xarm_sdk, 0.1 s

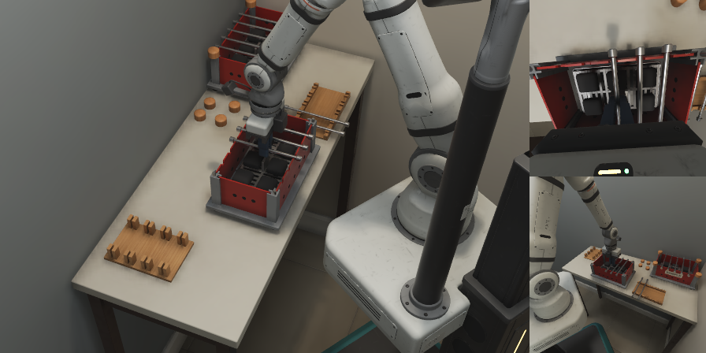R 429 151 106, 0 0 -100, 54 -84 0, 7. Base. Camera -520 819 1271, 56 -39 -73, -57 -82 0
arm.set_servo_cartesian([429.4, 151.1, 105.6, -179.8, 0.0, 32.9])
arm.set_gripper_position(54)
base.move(0.0, 0.0, 0.0)

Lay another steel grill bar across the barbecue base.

arm.set_servo_cartesian([429.4, 151.2, 105.4, -180.2, -0.2, 32.9])
arm.set_gripper_position(185)
base.move(-0.2, 0.0, 0.0)
